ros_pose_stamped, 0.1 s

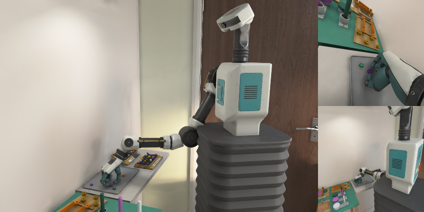R 567 -114 829, 4 2 -100, 85 52 4, 12, tips 17 28 107, 17 66 108, 6 43 74, -10 41 66, -21 39 59. Base. Camera 451 1013 1445, -11 -98 -19, -99 11 0
pose: {position: {x: 0.5671, y: -0.1141, z: 0.8286}, orientation: {x: 0.489, y: 0.872, z: 0.016, w: 0.012}}
gripper: {position: 0.0119}
thumb: {thumb_x: 0.0173, thumb_y: 0.0279, thumb_z: 0.1066}
index: {index_x: 0.0173, index_y: 0.0662, index_z: 0.1082}
middle: {middle_x: 0.0058, middle_y: 0.0433, middle_z: 0.0743}
ring: {ring_x: -0.0102, ring_y: 0.0407, ring_z: 0.0661}
little: {little_x: -0.0213, little_y: 0.0394, little_z: 0.0592}
base: {forward: 0.0000, left: 0.0000, turn_left: 0.000}

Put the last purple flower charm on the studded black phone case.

pose: {position: {x: 0.5663, y: -0.1139, z: 0.8249}, orientation: {x: 0.489, y: 0.872, z: 0.016, w: 0.011}}
gripper: {position: 0.0122}
thumb: {thumb_x: 0.0173, thumb_y: 0.0280, thumb_z: 0.1066}
index: {index_x: 0.0172, index_y: 0.0664, index_z: 0.1083}
middle: {middle_x: 0.0062, middle_y: 0.0434, middle_z: 0.0741}
ring: {ring_x: -0.0102, ring_y: 0.0408, ring_z: 0.0662}
little: {little_x: -0.0210, little_y: 0.0393, little_z: 0.0592}
